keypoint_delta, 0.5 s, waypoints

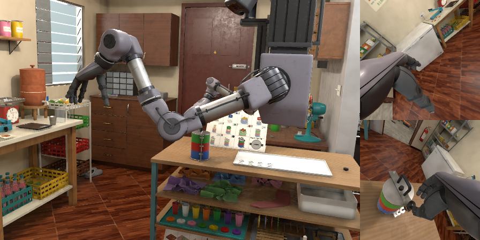R 142 351 1975, 0 100 0, -84 0 -55, 31, tips 15 23 124, 23 70 125, 5 70 125, -11 40 66, -27 37 59. L -293 143 1090, 0 100 0, 93 0 -38, 96, tips 15 12 123, 26 -105 124, 5 -106 125, -16 -106 122, -40 -102 103. Base. Camera 1357, 1 18 98, 100 -4 0

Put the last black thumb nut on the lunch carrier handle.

R500478501496499496504499501t499499500i500500500m500500500r500500500l500500499 L500500500 B500500500
